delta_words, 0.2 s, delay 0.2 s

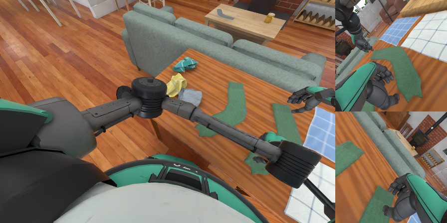R 528 430 247, 0 100 0, 26 0 97, 35, tips 15 22 124, 21 72 125, 4 72 125, -13 73 121, -28 75 109. L 317 428 49, 0 100 0, -88 0 -48, 36, tips 15 -22 124, 21 -72 125, 4 -72 125, -13 -73 121, -28 -75 109. Base. Head 15 55. Camera 1277, -3 88 47, 100 3 0

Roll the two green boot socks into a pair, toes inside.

R right 7 down 41 away 8 tipaway 0 open 1t500500500i500500500m500499500r500500500l500500500 L right 22 down 45 near 25 cw 4 open 1t500501500m500500500r500500500l500500500 B500500500
